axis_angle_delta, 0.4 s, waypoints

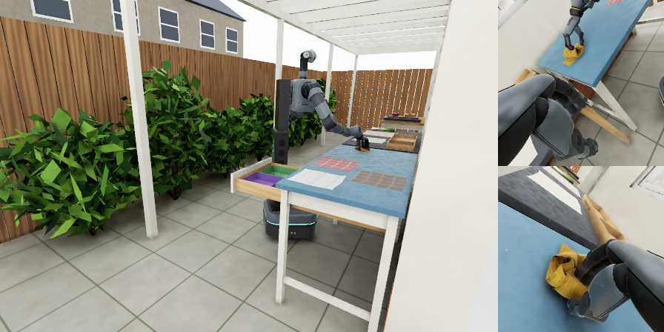R 554 -112 824, 19 14 -97, 81 53 23, 32, tips 17 24 124, 26 73 125, 6 71 124, -14 66 121. L 415 339 944, -2 -1 -100, -43 90 0, 52, tips 17 -13 124, 27 -81 125, 6 -81 124, -16 -81 121. Base. Camera -473 -2201 1297, 4 96 -29, 100 -4 1

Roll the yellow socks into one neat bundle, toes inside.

right position: 0.1 0.0 -0.7; rotation: -0.65 0.76 -0.07 1.0; gripper: 2.0; thumb: 0.0 0.5 0.0; index: -0.1 -0.8 -0.1; middle: 0.0 -0.7 0.0; ring: 0.0 -0.8 0.0
left position: 0.1 0.0 0.0; rotation: 0.40 0.91 -0.04 0.1; gripper: 5.2; thumb: 0.0 0.0 0.0; index: 0.0 0.0 0.0; middle: 0.0 0.0 0.0; ring: 0.0 0.0 0.0
base: 0.0 0.0 0.0
